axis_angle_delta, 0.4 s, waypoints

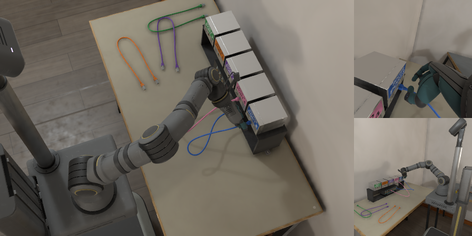R 606 42 978, 53 -6 -84, -10 -99 1, 7, tips 13 26 90, 15 54 92, 6 37 54. Base. Camera 127 -507 2351, 18 41 -89, 94 -35 2

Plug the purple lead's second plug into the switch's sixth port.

position: -2.7 0.0 3.0; rotation: 0.11 0.49 0.86 0.5; gripper: 0.7; thumb: 0.1 0.0 0.1; index: 0.0 0.0 0.0; middle: 0.0 -0.1 0.7
base: 0.0 0.0 0.0
